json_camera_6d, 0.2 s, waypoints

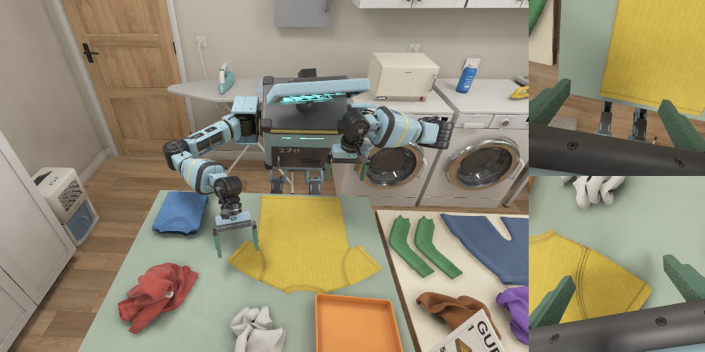R -85 241 970, 16 99 1, -98 16 -12, 110. L 283 2 1049, 1 78 62, -100 -3 5, 110. Base. Camera 869, -1 -78 -62
{"right": {"position": [-0.085, 0.241, 0.970], "rotation": [0.115, -0.013, -0.993, -0.981, 0.159, -0.116], "gripper": 0.110}, "left": {"position": [0.283, 0.002, 1.049], "rotation": [-0.058, 0.622, -0.781, -0.998, -0.026, 0.054], "gripper": 0.110}, "base": [0.000, 0.000, 0.000]}

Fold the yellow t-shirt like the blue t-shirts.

{"right": {"position": [-0.082, 0.240, 0.984], "rotation": [0.047, 0.125, -0.991, -0.994, 0.100, -0.034], "gripper": 0.110}, "left": {"position": [0.283, 0.002, 1.049], "rotation": [-0.058, 0.622, -0.781, -0.998, -0.027, 0.053], "gripper": 0.110}, "base": [0.000, 0.000, 0.000]}
